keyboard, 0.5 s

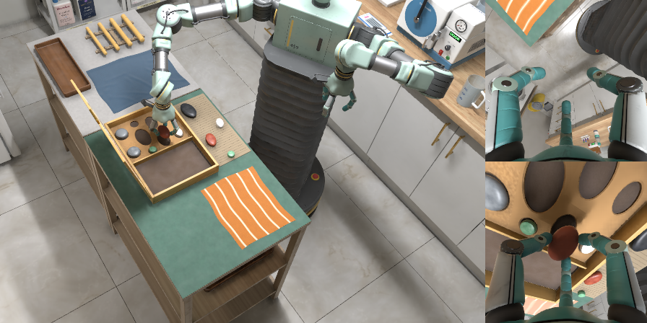R -188 1527 1250, 0 100 0, 82 0 57, 45, tips 0 -33 147, 25 15 146, -26 15 146. L 414 1181 1114, 0 100 0, -43 0 90, 73, tips 0 45 146, 39 -22 146, -39 -22 146. Base. Camera 1604, 7 81 59, 100 -9 0

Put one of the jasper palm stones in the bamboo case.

R> x15 index 1 -1 1 middle -1 -1 0
